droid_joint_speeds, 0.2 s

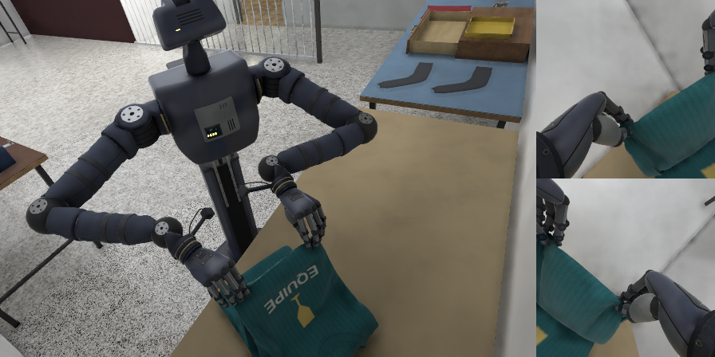R joints 72 60 -86 116 10 -32 73, 604 -159 268, 53 24 -81, 73 36 58, 0, tips 20 39 125, 22 55 127, 3 49 126, -13 47 121, -28 49 109. L joints 68 28 -87 119 -4 -93 92, 568 39 270, 60 -3 -80, -80 -9 -60, 2, tips 12 -38 124, 22 -53 126, 5 -56 128, -13 -48 122, -27 -49 109. Torso joints 762. Base. Camera 1025 -190 942, -71 25 -66, 44 89 -15

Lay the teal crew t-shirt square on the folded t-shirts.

[-0.30, 0.10, 0.08, 0.14, -0.48, -0.01, 0.26, 1.00, 0.000, 0.000, 0.000, 0.000, 0.000, 0.000, 0.000, 0.000, 0.000, 0.000, 0.000, 0.000, 0.000, 0.000, 0.000, -0.14, -0.03, -0.14, 0.08, -0.23, -0.11, 0.11, 1.00, 0.000, 0.000, 0.000, 0.000, 0.000, 0.000, 0.000, 0.000, 0.000, 0.000, 0.000, 0.000, 0.000, 0.000, 0.000, -0.002, 0.000, 0.000, 0.00]
